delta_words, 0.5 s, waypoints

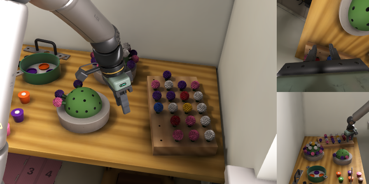R -19 602 690, 22 97 -4, -43 13 89, 38. Camera 736, 3 62 78, 100 -4 0

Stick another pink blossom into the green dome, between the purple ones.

R right 169 down 25 near 45 tipnear 1 cw 9 tipleft 22
